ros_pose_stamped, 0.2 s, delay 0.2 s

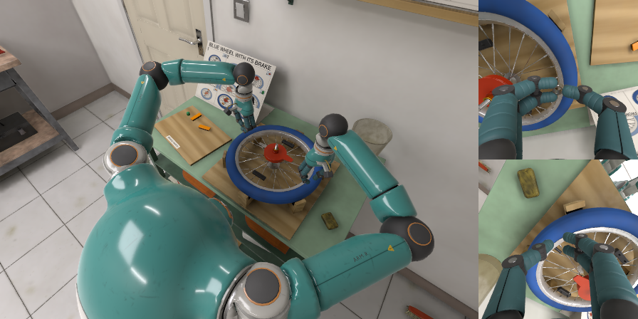R 490 -124 156, -1 0 -100, -77 64 1, 13, tips 0 -16 146, 12 15 147, -12 14 147. L 501 201 174, 0 -1 -100, 26 97 -1, 6, tips 0 14 129, 12 -9 131, -12 -8 131. Base. Camera -11 -248 820, 46 42 -78, 68 -74 0
right_pose: {position: {x: 0.4896, y: -0.1237, z: 0.1558}, orientation: {x: 0.427, y: -0.904, z: -0.003, w: 0.004}}
right_gripper: {position: 0.0134}
right_thumb: {thumb_x: 0.0000, thumb_y: -0.0157, thumb_z: 0.1457}
right_index: {index_x: 0.0115, index_y: 0.0152, index_z: 0.1468}
right_middle: {middle_x: -0.0115, middle_y: 0.0145, middle_z: 0.1468}
left_pose: {position: {x: 0.5010, y: 0.2007, z: 0.1737}, orientation: {x: 0.129, y: 0.992, z: -0.004, w: 0.002}}
left_gripper: {position: 0.0056}
left_thumb: {thumb_x: 0.0000, thumb_y: 0.0138, thumb_z: 0.1295}
left_index: {index_x: 0.0115, index_y: -0.0093, index_z: 0.1306}
left_middle: {middle_x: -0.0115, middle_y: -0.0084, middle_z: 0.1308}
base: {forward: 0.0000, left: 0.0000, turn_left: 0.000}

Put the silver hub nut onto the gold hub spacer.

right_pose: {position: {x: 0.4898, y: -0.1241, z: 0.1555}, orientation: {x: 0.427, y: -0.904, z: -0.003, w: 0.004}}
right_gripper: {position: 0.0132}
right_thumb: {thumb_x: 0.0000, thumb_y: -0.0161, thumb_z: 0.1455}
right_index: {index_x: 0.0115, index_y: 0.0153, index_z: 0.1466}
right_middle: {middle_x: -0.0115, middle_y: 0.0150, middle_z: 0.1468}
left_pose: {position: {x: 0.5136, y: 0.0970, z: 0.2066}, orientation: {x: 0.055, y: 0.998, z: -0.005, w: 0.003}}
left_gripper: {position: 0.0000}
left_thumb: {thumb_x: 0.0000, thumb_y: 0.0111, thumb_z: 0.1278}
left_index: {index_x: 0.0115, index_y: -0.0055, index_z: 0.1286}
left_middle: {middle_x: -0.0115, middle_y: -0.0057, middle_z: 0.1295}
base: {forward: 0.0001, left: 0.0000, turn_left: 0.000}
